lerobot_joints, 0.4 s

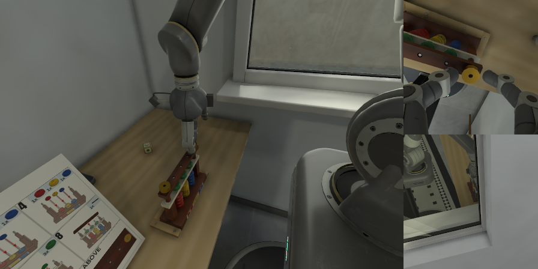R joints 51 18 33 129 -27 42 53, 436 -144 173, 0 0 -100, 34 -94 0, 35, tips 0 -30 176, 30 125 157, 0 28 178, -30 125 157. Torso joints 720. Base. Camera 216 230 511, 36 -72 -59, -91 -42 -5
{"j1.pos": 50.7, "j2.pos": 18.2, "j3.pos": 32.7, "j4.pos": 129.1, "j5.pos": -27.4, "j6.pos": 42.3, "j7.pos": 53.3, "grip.pos": 23, "thumb_x.pos": 0.0, "thumb_y.pos": -30.4, "thumb_z.pos": 175.8, "index_x.pos": 30.3, "index_y.pos": 125.0, "index_z.pos": 156.8, "middle_x.pos": 0.0, "middle_y.pos": 28.4, "middle_z.pos": 177.6, "ring_x.pos": -30.3, "ring_y.pos": 124.9, "ring_z.pos": 156.8, "t1.pos": 720.2, "forward.pos": 0.0, "left.pos": 0.0, "turn_left.pos": 0.0}

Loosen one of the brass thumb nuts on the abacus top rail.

{"j1.pos": 42.3, "j2.pos": 16.9, "j3.pos": 23.2, "j4.pos": 129.1, "j5.pos": -21.9, "j6.pos": 41.6, "j7.pos": 97.9, "grip.pos": 23, "thumb_x.pos": 0.0, "thumb_y.pos": -30.3, "thumb_z.pos": 175.7, "index_x.pos": 30.3, "index_y.pos": 124.9, "index_z.pos": 157.0, "middle_x.pos": 0.0, "middle_y.pos": 28.1, "middle_z.pos": 177.5, "ring_x.pos": -30.3, "ring_y.pos": 124.9, "ring_z.pos": 157.0, "t1.pos": 720.5, "forward.pos": 0.0, "left.pos": 0.0, "turn_left.pos": 0.0}
